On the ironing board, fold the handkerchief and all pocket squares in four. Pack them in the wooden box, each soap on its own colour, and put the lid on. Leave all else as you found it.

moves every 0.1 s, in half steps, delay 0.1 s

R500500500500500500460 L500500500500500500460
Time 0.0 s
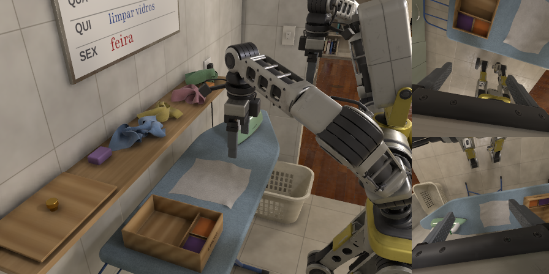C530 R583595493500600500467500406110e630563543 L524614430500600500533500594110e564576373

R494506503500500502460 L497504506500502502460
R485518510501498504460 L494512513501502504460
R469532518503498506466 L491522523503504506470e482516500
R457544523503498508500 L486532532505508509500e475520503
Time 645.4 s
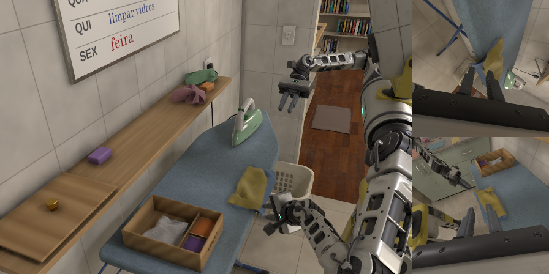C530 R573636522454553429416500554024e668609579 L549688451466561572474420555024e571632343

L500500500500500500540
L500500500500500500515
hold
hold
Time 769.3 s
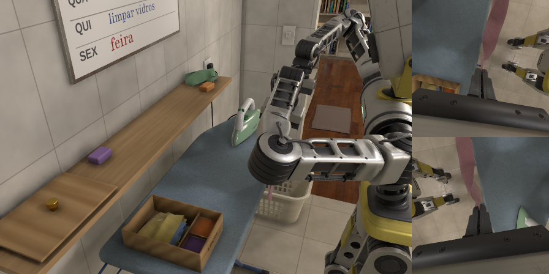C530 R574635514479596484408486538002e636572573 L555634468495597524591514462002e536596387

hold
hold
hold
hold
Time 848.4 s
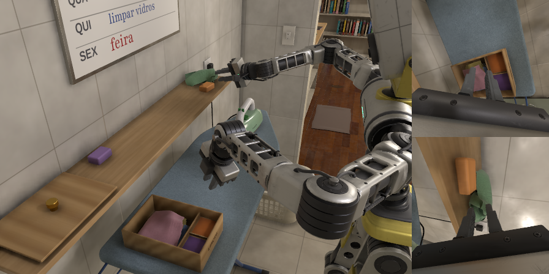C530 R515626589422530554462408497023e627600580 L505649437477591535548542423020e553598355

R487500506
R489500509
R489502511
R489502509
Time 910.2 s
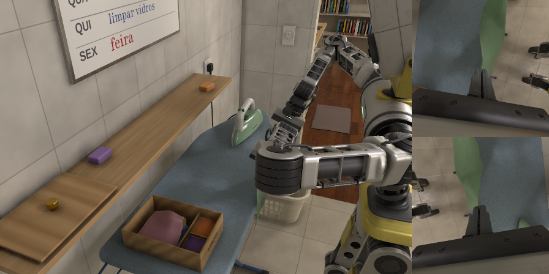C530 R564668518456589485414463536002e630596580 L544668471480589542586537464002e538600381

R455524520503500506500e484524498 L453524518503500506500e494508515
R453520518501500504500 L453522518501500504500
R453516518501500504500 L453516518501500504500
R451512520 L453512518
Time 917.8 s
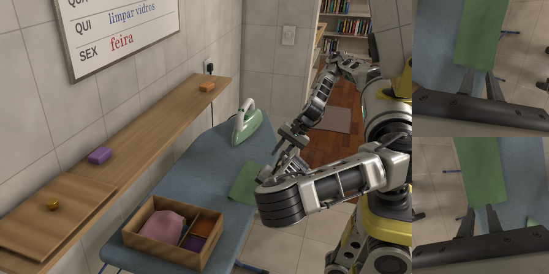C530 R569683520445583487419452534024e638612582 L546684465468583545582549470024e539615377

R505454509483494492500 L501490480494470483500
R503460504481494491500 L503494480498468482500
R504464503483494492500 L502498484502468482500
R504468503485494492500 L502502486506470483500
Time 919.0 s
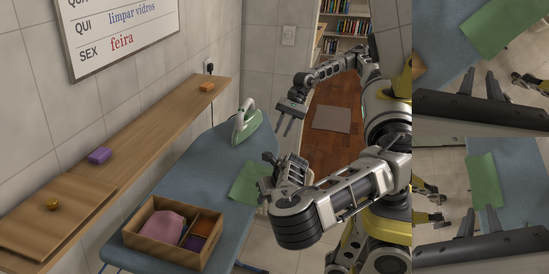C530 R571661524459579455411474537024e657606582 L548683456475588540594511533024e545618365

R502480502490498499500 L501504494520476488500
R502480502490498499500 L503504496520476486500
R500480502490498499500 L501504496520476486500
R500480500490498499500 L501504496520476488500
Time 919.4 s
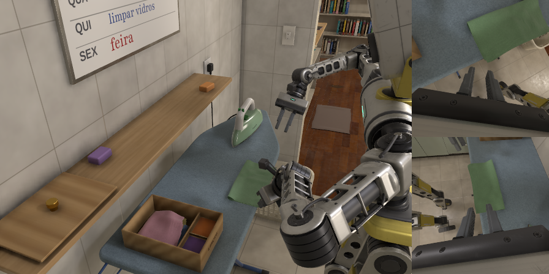C530 R572656524460576448410478537024e659607581 L548684455476584549586496550024e550621359

R500480500490498499500 L500504498520476488500
R500480500490500499500 L502504500518476486500
R500480500490502499500 L500502502518478484500
R498480498490502499500 L500502502518478484500
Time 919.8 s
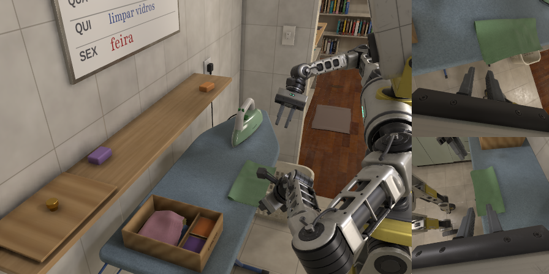C530 R572652524462572442409482538024e660607581 L548685454474579556574480564024e555624354

R498480498490502501500 L500504502516478484500
R498480498490504501500 L500504502516480482500
R498480500490506499500 L500504502517480480500
R496480499490506499500 L500504502517480478500
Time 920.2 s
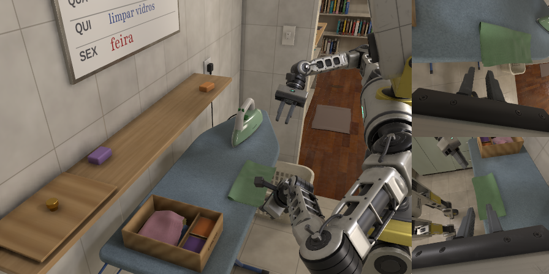C530 R571647524460568438410485541024e662607581 L548685455475575561559462571024e558626351

R496480497490506499500 L502504502517480478500
R496480497490506501500 L502504502517480478500
R498482498490506501500 L502504502515480478500
R499482496490506499500 L499504504515480478500
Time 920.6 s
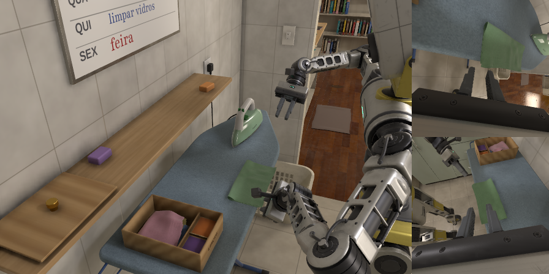C530 R571643524458564435412488546024e663607580 L548686455477571566543446573024e561627349

R499482496490506499500 L499504504515480478500
R497482496490506499500 L501504504515480478500e506506499
R497482496490506499500 L501504504515480476500
R497482496490506499500 L499504506515480476500
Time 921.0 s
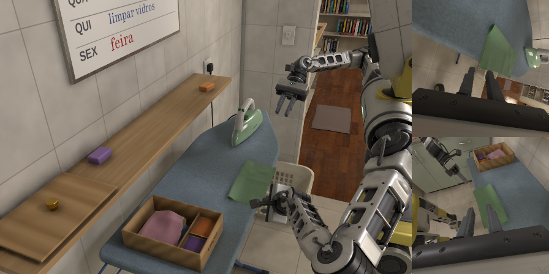C530 R570639523455558432414493551024e664607580 L549687456478567571518431570024e563628348

R497482496490506501500 L499502506515480478500
R497484496490506501500 L501502506515482478500
R497486496490504499500 L501504506513484479500
R497490496492504499500 L501504506510488485500
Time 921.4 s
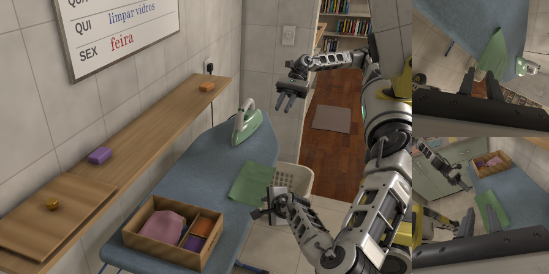C530 R569635522452553430417497555024e665607580 L549688457479563575495423563024e565631347

R496492497 L499502504508492489500
R500496498498502500500
L500500500
hold
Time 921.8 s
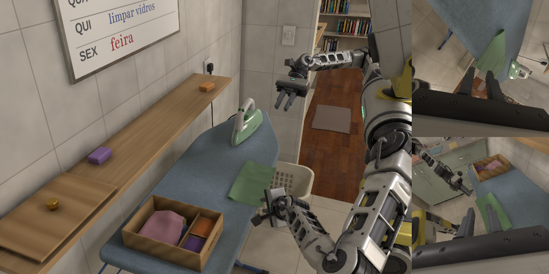C530 R569633521451551429418499557024e665607580 L549688458480560577484420558024e565632347

hold
L502504502502500500520
L505508505502502500500
L507512507504506503500
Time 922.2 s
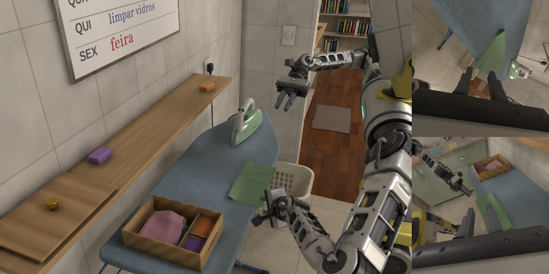C530 R569633521451551429418500557024e666608580 L549689458480560578484420557043e566633347

L507516509506508503500
L507520511506508503500
L504520513506508503500
L500522514508510501500
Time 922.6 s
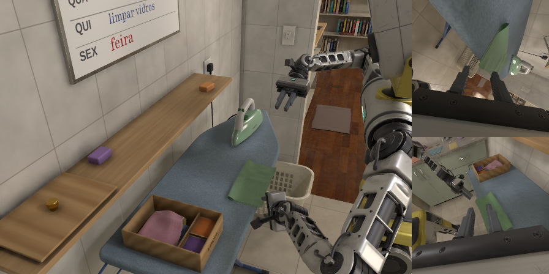C530 R569633521451551429418500557024e666608580 L550693461483556581489417555044e566635349

L496522514508512501500
L492518513508510501500
L494514517508510501500
L495510522508508501500
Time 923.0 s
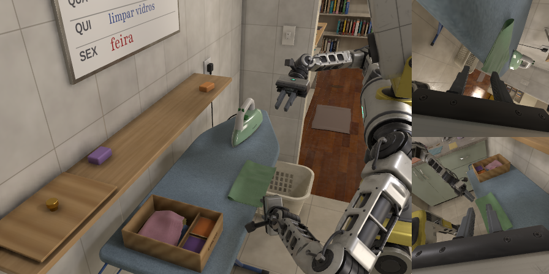C530 R569633521451551429418500557024e666608580 L550697464489551585494414551044e563637352

L497508524506506501500
L497504526504504501500
L496498528502502500500
L497492522502502500500
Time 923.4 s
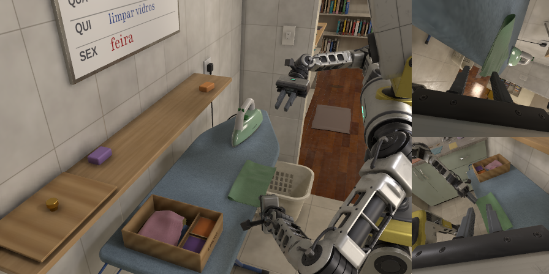C530 R569633521451551429418500557024e666608580 L549698469493547588496412547044e560639356

L498488514
L499482506
L502478502
L500482500
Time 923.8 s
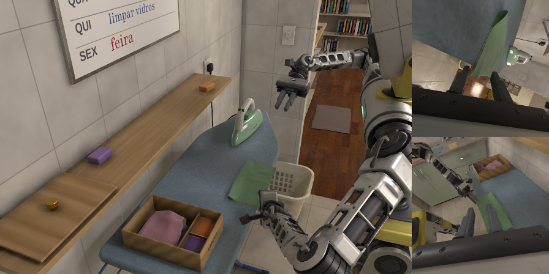C530 R569633521451551429418500557024e666608580 L548695472493547588497412547044e558639358

L500490500
L500494500
hold
hold
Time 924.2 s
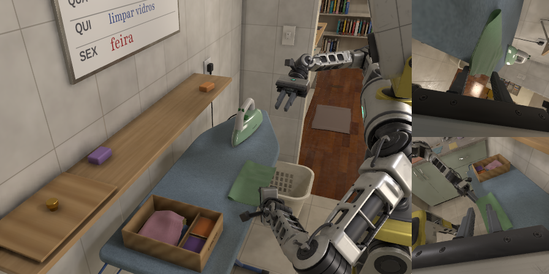C530 R569633521451551429418500557024e666608580 L549693472493547588497412547044e557637358

hold
L500500498500500500495
L500498498
L500498498500500500495
L498496498
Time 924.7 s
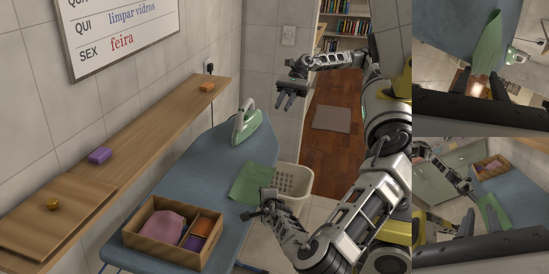C530 R569633521451551429418500557024e666608580 L549692472493547588497412547035e557637358

L498496498498500500495
L498498498
L496498499500500500495
L494498499
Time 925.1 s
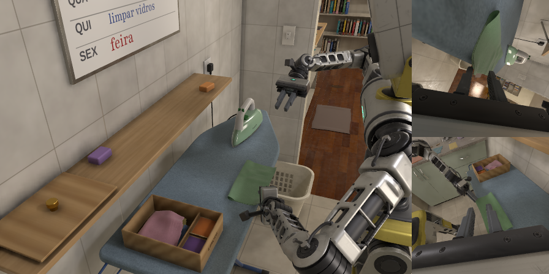C530 R569633521451551429418500557024e666608580 L548692471493547588497412547025e557636357

L494500501500500500497
L496502501
hold
L498500500
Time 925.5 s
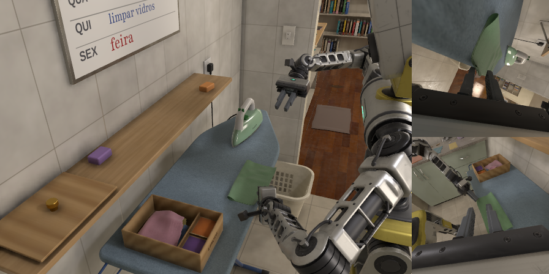C530 R569633521451551429418500557024e666608580 L547692471493547588497412547022e556635358

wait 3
L500500500501498496500
L500500500501496492500
L498500502502494488500
L498498502502490484500
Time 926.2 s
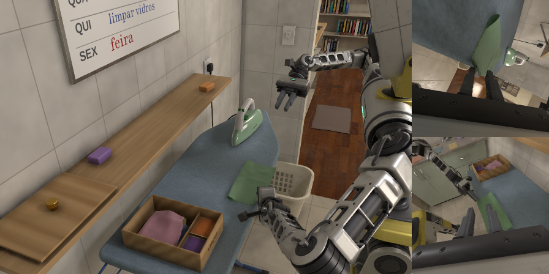C530 R569633521451551429418500557024e666608580 L547692471493547588493412547022e556635358

L498498500503490480500
L498500500503490478500
L496500499501488478500
L498500502501488478500
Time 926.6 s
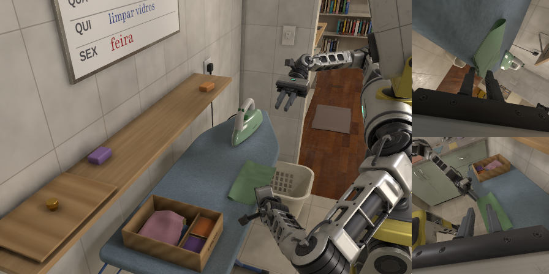C530 R569633521451551429418500557024e666608580 L546692471494547588478413544022e556635358

L498500500503488478500
L496500499503488478500
L496500499503488478500
L496500501503490480500
